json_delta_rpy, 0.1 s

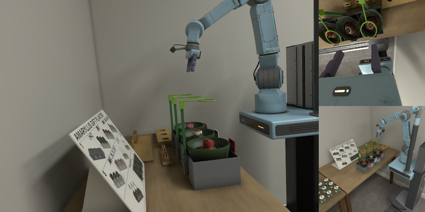R 472 13 403, 24 0 -97, 3 -100 1, 72. Base. Camera 684 1058 369, -5 -99 -12, -99 6 -9

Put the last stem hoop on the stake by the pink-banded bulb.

{"arm": {"position": {"x": -4.7, "y": -0.1, "z": 0.6}}}
